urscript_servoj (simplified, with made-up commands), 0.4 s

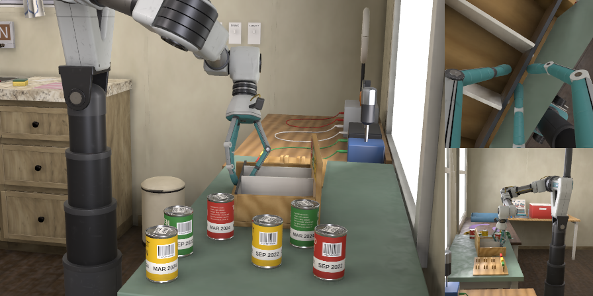R joints 75 30 -108 119 66 -98 -90, 435 -137 63, 2 -39 -92, -100 -7 1, 28, tips 0 -20 200, 18 10 200, -18 10 199. Torso joints 497. Base. Camera 615 -1497 441, -16 96 -21, 99 16 1
servoj([1.3078, 0.5251, -1.8772, 2.0735, 1.1513, -1.7125, -1.5705])
rq_move(214)
set_thumb([0.000, -0.020, 0.200])
set_index([0.018, 0.010, 0.200])
set_middle([-0.018, 0.010, 0.199])
set_torso([0.497])
set_base([0.000, 0.000, 0.0000])

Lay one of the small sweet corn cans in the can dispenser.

servoj([1.3398, 0.5370, -1.8468, 2.1136, 1.1963, -1.7505, -1.5486])
rq_move(185)
set_thumb([0.000, -0.033, 0.200])
set_index([0.029, 0.017, 0.200])
set_middle([-0.029, 0.016, 0.199])
set_base([0.000, 0.000, 0.0001])
